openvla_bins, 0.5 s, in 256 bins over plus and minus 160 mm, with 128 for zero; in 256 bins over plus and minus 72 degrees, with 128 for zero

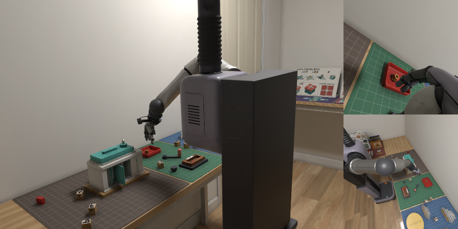R -103 121 1334, 5 97 22, -38 -19 90, 49, tips 13 8 105, 20 70 105, 5 70 105, -8 34 55. Base. Camera 552, -5 -97 -23

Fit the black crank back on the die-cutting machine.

167 162 180 130 142 130 155 128 128 128 128 128 128 128 128 128 128 128 128 128 128 128
